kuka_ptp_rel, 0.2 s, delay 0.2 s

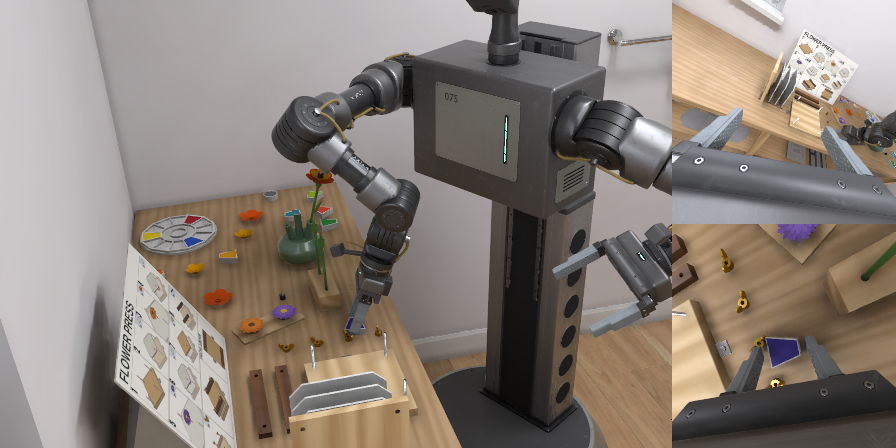R joints 95 -10 -129 118 -72 -24 80, 417 -79 24, 35 -16 -92, -64 -76 -12, 59. L joints -40 63 67 137 -58 11 -77, 394 420 296, 74 -51 -44, -45 -86 24, 110. Torso joints 675. Base. Camera 1270 925 962, -56 -68 -47, -75 66 -6

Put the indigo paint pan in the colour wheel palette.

R: PTP_REL {A1 -0.11, A2 -0.38, A3 -0.19, A4 0.08, A5 -0.36, A6 -0.41, A7 0.74}
R: GRIP(33.2)
